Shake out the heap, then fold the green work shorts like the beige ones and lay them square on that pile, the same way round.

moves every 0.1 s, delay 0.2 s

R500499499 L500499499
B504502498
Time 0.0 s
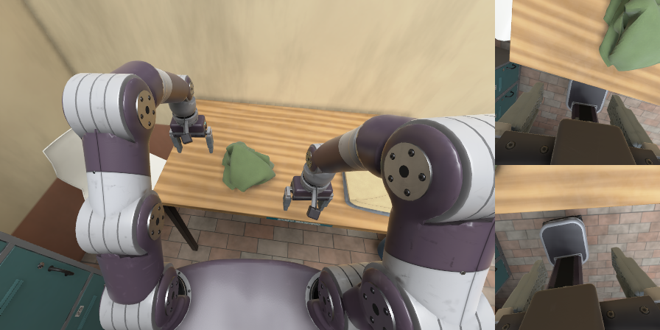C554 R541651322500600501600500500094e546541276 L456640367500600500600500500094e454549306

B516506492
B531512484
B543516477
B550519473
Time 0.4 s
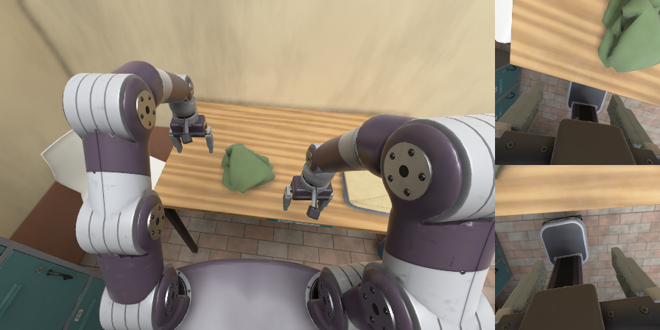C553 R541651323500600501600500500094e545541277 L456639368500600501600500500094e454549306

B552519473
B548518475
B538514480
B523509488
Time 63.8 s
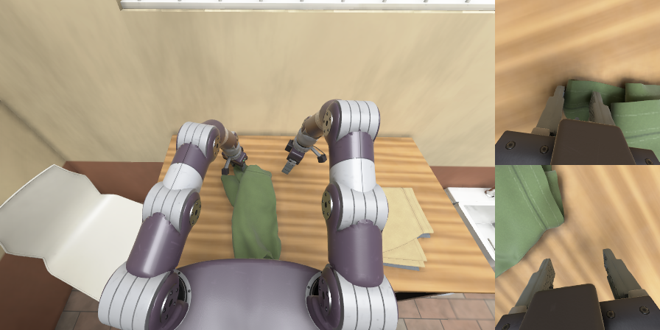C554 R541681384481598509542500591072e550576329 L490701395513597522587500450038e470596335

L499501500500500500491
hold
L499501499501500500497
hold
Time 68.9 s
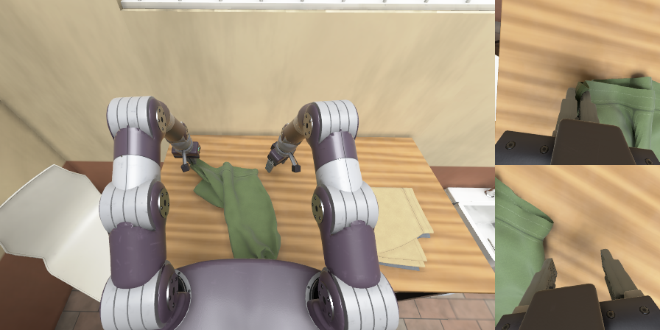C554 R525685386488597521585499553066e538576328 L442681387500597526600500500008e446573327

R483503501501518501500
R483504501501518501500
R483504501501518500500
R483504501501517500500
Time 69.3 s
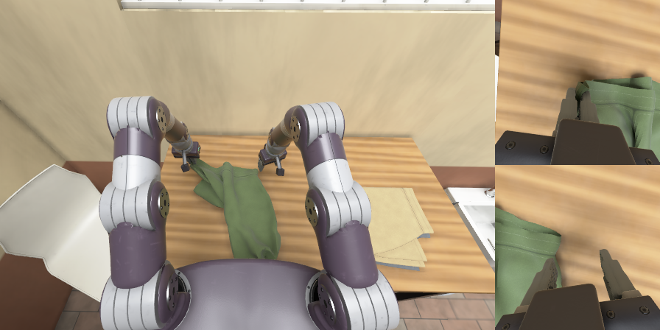C554 R519686386492597524595499532063e532578328 L442681387500597526600500500008e446573327

R485507500501515500500
R487511500500512501497
R488516500500507501500
R490519499
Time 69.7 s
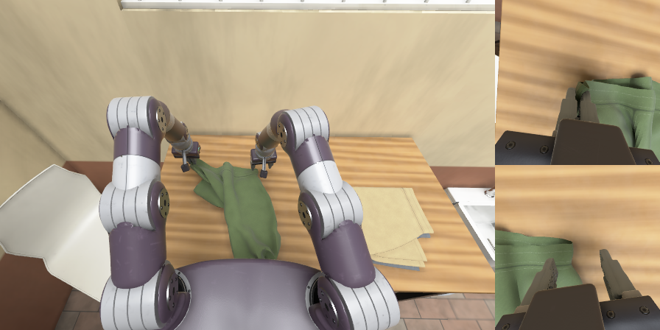C554 R512689387498597526600499510063e526582328 L442681387500597526600500500008e446573327

R493517499501501500500
R496512499
R498507498
hold
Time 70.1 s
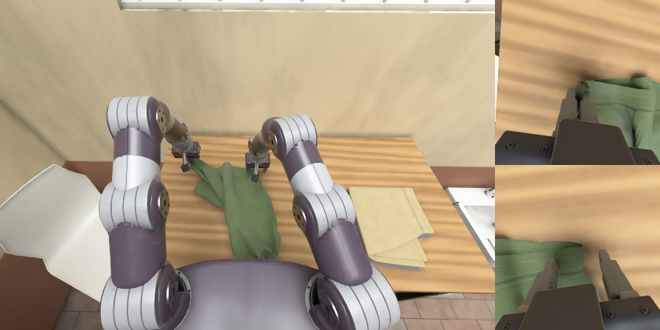C554 R508697387499597526600500505060e523588330 L442681387500597526600500500008e446573327

R500499499
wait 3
R501499499
hold
hold
R501499500
R501500500
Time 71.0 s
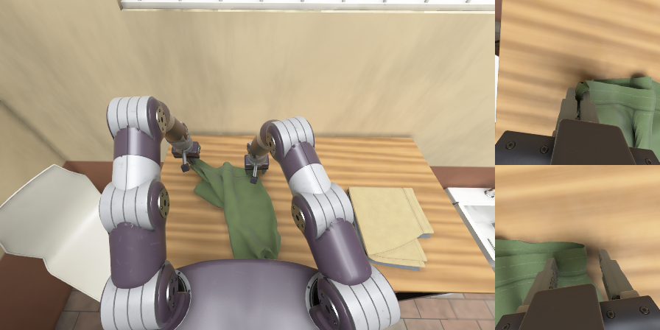C554 R507698387499597526600500505060e523588330 L442681387500597526600500500008e446573327

R501502499
R501504498
R500505499
R500504499
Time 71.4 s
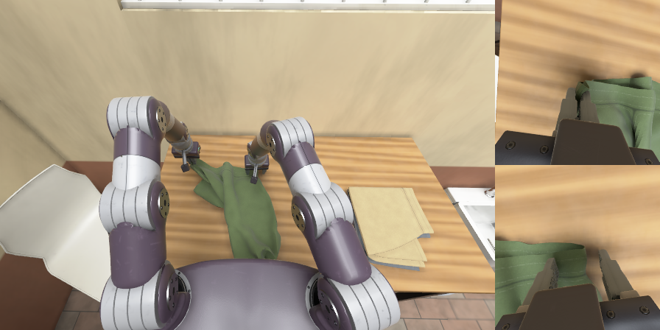C554 R508699387499597526600500505060e523589330 L442681387500597526600500500008e446573327

R500504499
R501504499
R501504499
R501504499
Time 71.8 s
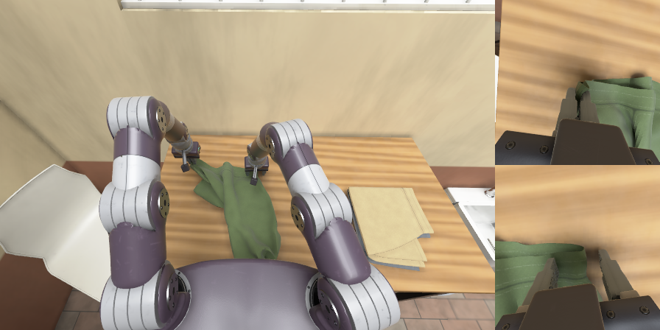C554 R507701387499597526600500505060e522591331 L442681387500597526600500500008e446573327

R501499499
hold
hold
hold
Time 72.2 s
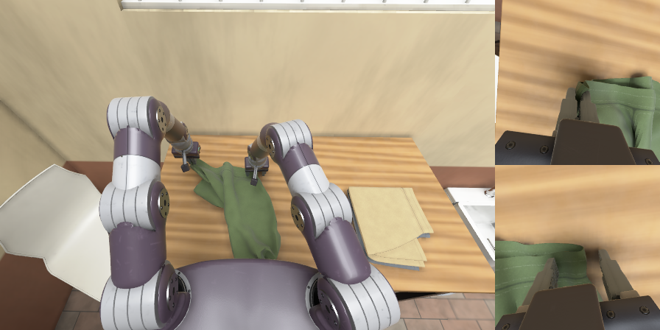C554 R507701387498597526600500505060e523591331 L442681387500597526600500500008e446573327

hold
hold
R500500499500500500490
hold
R501499499500500500490
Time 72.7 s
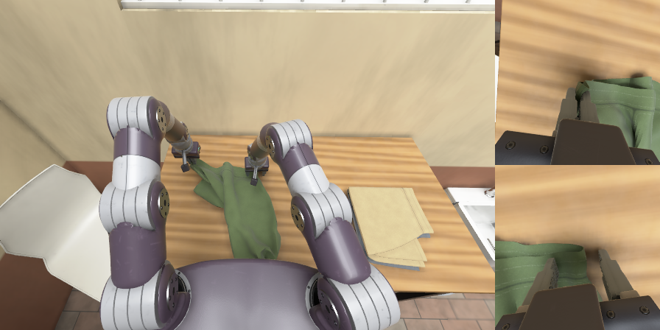C554 R507701387498597526600500505050e522591331 L442681387500597526600500500008e446573327

hold
R501500499500500500490
R501501499
R501501499500500500490
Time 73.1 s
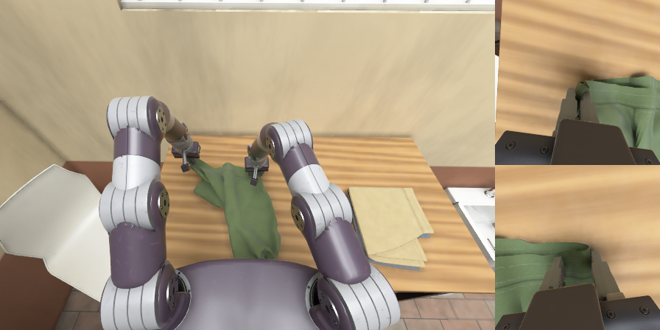C554 R507701387498597526600500505030e523591331 L442681387500597526600500500008e446573327

R501502499
R501502499500500499490
R501501499
R501502499500500500494
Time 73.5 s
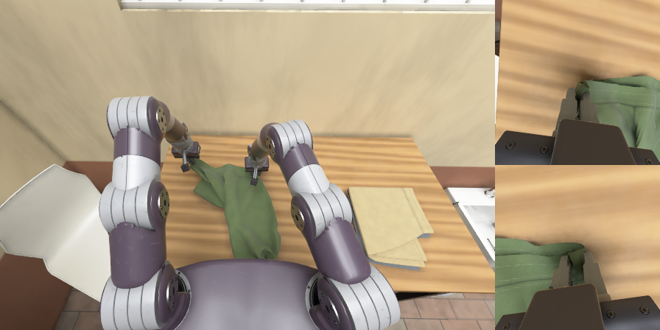C554 R507701387498597526600500505011e523591331 L443681387500597526600500500008e446573327

R501502499500500500494
hold
hold
R501501498
